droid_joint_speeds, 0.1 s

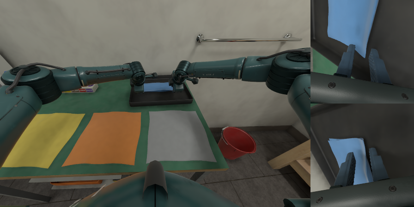R joints 103 21 -117 75 -103 51 -31, 665 -116 39, 57 3 -82, -82 -7 -57, 26. L joints 94 19 -101 75 64 -67 -21, 651 90 40, 56 5 -83, -82 -6 -56, 26. Torso joints 263. Base. Head 0 41. Camera 114 0 398, 75 0 -66, 0 -100 0

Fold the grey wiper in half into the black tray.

[0.14, 0.08, 0.06, 0.18, 0.16, 0.19, -0.05, 0.77, 0.09, 0.07, 0.09, 0.16, 0.17, -0.17, -0.01, 0.76, 0.000, 0.000, 0.000, 0.00, 0.00, 0.00]
